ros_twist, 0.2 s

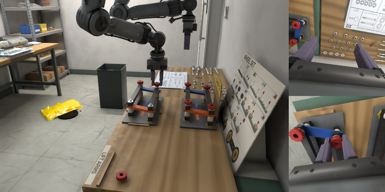R 160 52 900, 0 0 -100, 100 5 0, 29. L 292 262 1049, 0 0 -100, 0 100 0, 94. Base. Camera 298 -998 1267, -17 91 -38, 98 19 -1

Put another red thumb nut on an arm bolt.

right_twist: {linear: {x: 0.002, y: 0.001, z: -0.001}, angular: {x: -0.01, y: -0.01, z: -1.00}}
right_gripper: {position: 0.044}
left_twist: {linear: {x: 0.000, y: 0.000, z: 0.000}, angular: {x: 0.00, y: 0.00, z: 0.00}}
left_gripper: {position: 0.094}
cmd_vel: {linear: {x: 0.000, y: 0.000}, angular: {z: 0.00}}
